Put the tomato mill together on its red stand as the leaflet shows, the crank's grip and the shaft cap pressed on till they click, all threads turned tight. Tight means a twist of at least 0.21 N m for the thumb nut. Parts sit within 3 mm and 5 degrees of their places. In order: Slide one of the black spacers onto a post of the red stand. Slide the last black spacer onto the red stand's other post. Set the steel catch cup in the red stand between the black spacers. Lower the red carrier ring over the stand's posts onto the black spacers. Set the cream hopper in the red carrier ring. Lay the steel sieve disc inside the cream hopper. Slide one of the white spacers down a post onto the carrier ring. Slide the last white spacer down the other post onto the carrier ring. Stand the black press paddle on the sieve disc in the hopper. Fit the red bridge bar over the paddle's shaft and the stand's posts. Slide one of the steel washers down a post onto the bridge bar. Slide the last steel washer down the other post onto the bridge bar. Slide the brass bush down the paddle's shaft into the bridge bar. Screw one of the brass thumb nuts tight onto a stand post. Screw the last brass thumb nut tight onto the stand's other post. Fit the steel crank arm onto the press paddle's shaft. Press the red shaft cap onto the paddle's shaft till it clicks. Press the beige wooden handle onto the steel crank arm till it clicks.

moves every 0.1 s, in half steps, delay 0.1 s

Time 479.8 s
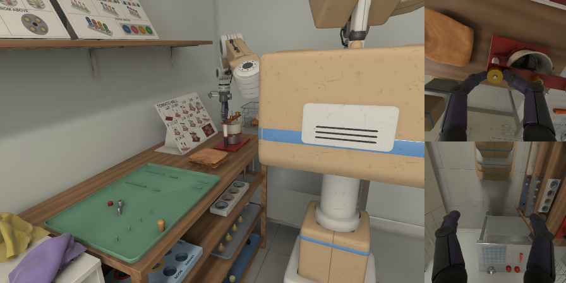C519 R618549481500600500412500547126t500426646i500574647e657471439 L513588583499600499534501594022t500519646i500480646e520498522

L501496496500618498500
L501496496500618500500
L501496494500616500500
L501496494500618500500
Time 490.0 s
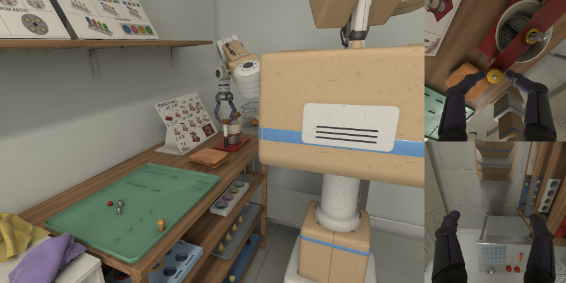C519 R618549481500600500412500547126t500426646i500574647e657471439 L513589583500600500593500536037t500527646i500473647e517501523

L501496496500388502500
L501496494498386502500
L503496493500384500500
L501498496500384500500e507514505
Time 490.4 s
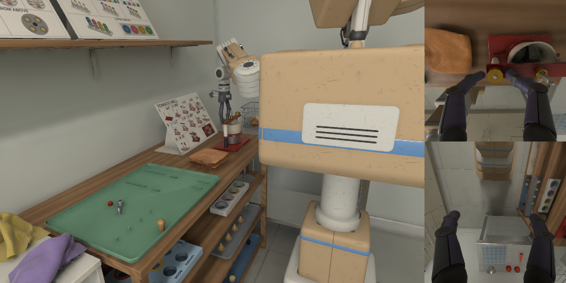C519 R618549481500600500412500547126t500426646i500574647e657471439 L513588583500600499536501593037t500527646i500473647e518504524

L501496496500384500500
L501496494500384500500e507508503
L501496494500384500500e505510503
L499496494500384500500e504504501
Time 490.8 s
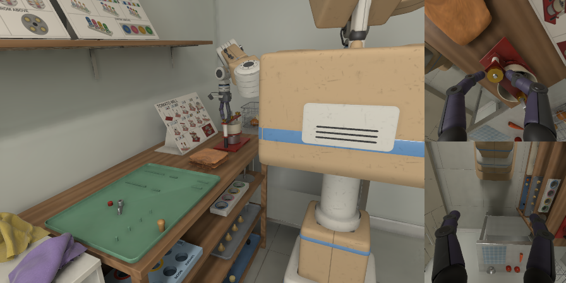C519 R618549481500600500412500547126t500426646i500574647e657471439 L513589583500600500455500589037t500527646i500473647e518506524

L501498496500384500500e502504502
L501496494500384500500
L501496494500382500500e505510503
L501496494500384500500e504504501
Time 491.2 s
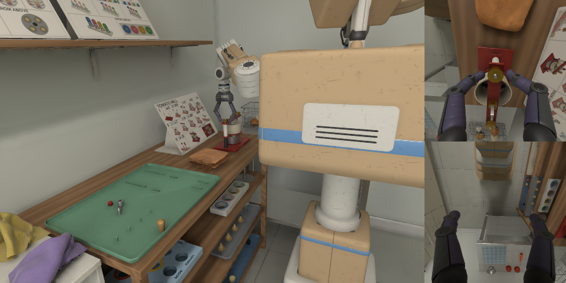C519 R618549481500600500412500547126t500426646i500574647e657471439 L513588583501600500403501525037t500527646i500473647e517506524

L501496496500384500500e504504501
L501496496500384500500
L501496496500384500500e505508503
L501498494500382500500
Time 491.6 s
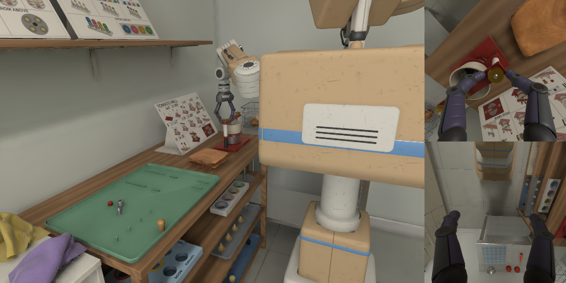C519 R618549481500600500412500547126t500426646i500574647e657471439 L513588583500600500416500445037t500527646i500473647e518506524

L501496494500384500500e502504502
L499496494500392500500
L501496494500432502500e504502501
hold
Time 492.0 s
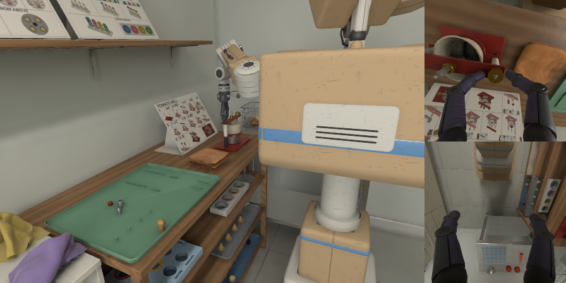C519 R618549481500600500412500547126t500426646i500574647e657471439 L513588583500600500480500402037t500527646i500473647e518506524

L501496496502496500500
hold
hold
L501496496500500500500t500494500i500506500
